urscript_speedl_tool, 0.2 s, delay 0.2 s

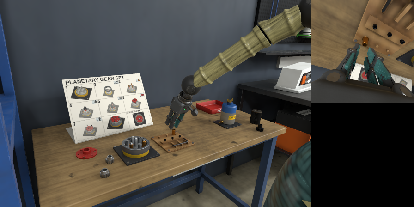R 96 406 956, -28 90 32, -76 0 -65, 23. Base. Camera 473, 1 31 95, 100 -3 0

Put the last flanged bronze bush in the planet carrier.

speedl(in_tool([0.008, 0.000, 0.010, 0.00, 0.00, 0.00]), a=5)
rq_move(202)
set_base([0.000, 0.000, 0.00])
